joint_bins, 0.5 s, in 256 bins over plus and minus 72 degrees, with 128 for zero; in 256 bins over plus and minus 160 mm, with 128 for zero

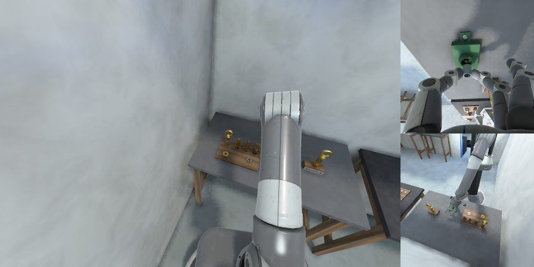R joints -1 53 -22 95 -20 40 6, 596 -252 79, -8 -38 -92, 94 -32 5, 14, tips 0 -20 175, 30 94 176, 0 18 177, -30 95 176. Torso joints 836. Base. Camera 19 167 906, 68 9 -73, 13 -99 0

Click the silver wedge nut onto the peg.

125 131 125 126 126 129 131 0 128 128 128 128 128 128 128 128 128 128 128 128 128 128 128 128
